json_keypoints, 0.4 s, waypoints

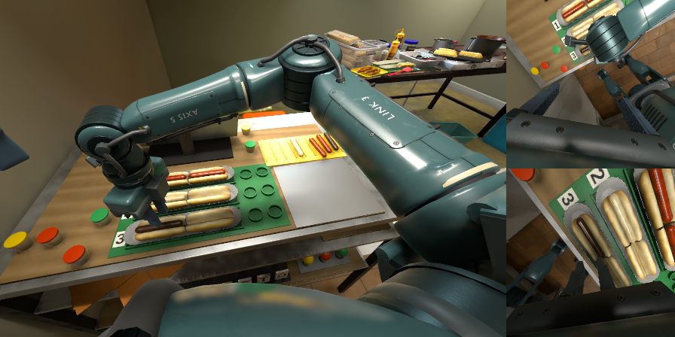R 401 57 112, 0 -1 -100, 85 -53 0, 23. L 351 140 374, 0 -1 -100, -80 -60 1, 110. Base. Head -24 44. Camera 104 -33 477, 66 -29 -70, -41 -91 0
{"right": {"points": [401.0, 57.8, 232.0, 382.7, 68.5, 112.0, 418.9, 45.6, 112.0]}, "left": {"points": [350.5, 141.4, 493.8, 298.5, 101.0, 374.3, 402.6, 178.8, 373.3]}, "base": [0.0, 0.0, 0.000], "head": [-0.418, 0.769]}

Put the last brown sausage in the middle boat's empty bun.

{"right": {"points": [401.2, 57.6, 231.6, 382.8, 68.3, 111.5, 419.1, 45.4, 111.6]}, "left": {"points": [350.5, 141.6, 493.5, 298.5, 101.2, 374.0, 402.6, 179.1, 373.1]}, "base": [-5.9, -30.1, -0.001]}
